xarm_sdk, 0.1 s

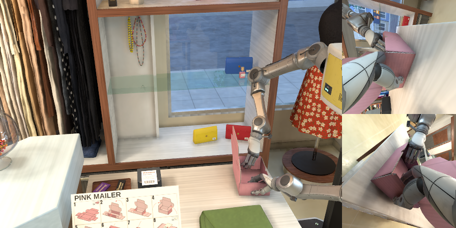R 475 -125 37, 43 -10 -90, 21 98 -1, 25, tips 15 31 133, 25 74 135, 7 72 135, -11 70 132. L 518 96 28, 68 -20 -70, 21 98 -8, 3, tips 19 -49 130, 24 -68 134, 6 -69 135, -11 -70 131. Base. Camera 1058 1336 1118, -11 -89 -45, -99 13 -3
right.set_servo_cartesian([474.7, -124.6, 37.3, -179.3, 26.1, 168.0])
right.set_gripper_position(206)
right.move_thumb(15.5, 31.4, 133.2)
right.move_index(24.7, 73.6, 135.0)
right.move_middle(6.6, 71.9, 134.9)
right.move_ring(-10.8, 69.7, 131.6)
left.set_servo_cartesian([517.6, 96.4, 28.0, -173.7, 44.9, 172.4])
left.set_gripper_position(27)
left.move_thumb(18.6, -49.1, 130.5)
left.move_index(23.9, -68.2, 134.1)
left.move_middle(6.5, -69.0, 134.5)
left.move_ring(-11.4, -69.8, 131.2)
base.move(0.0, 0.0, 0.0)

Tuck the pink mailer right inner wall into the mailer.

right.set_servo_cartesian([476.7, -128.0, 33.9, -180.9, 28.5, 168.3])
right.set_gripper_position(61)
right.move_thumb(14.5, 42.4, 131.2)
right.move_index(23.7, 63.6, 133.0)
right.move_middle(6.6, 66.9, 133.9)
right.move_ring(-10.9, 68.6, 131.6)
left.set_servo_cartesian([519.8, 95.4, 19.9, -173.9, 49.4, 171.8])
left.set_gripper_position(0)
left.move_thumb(21.7, -78.0, 114.0)
left.move_index(22.2, -51.2, 127.6)
left.move_middle(5.9, -59.3, 130.7)
left.move_ring(-11.3, -64.2, 129.3)
base.move(0.0, -0.1, 0.0)
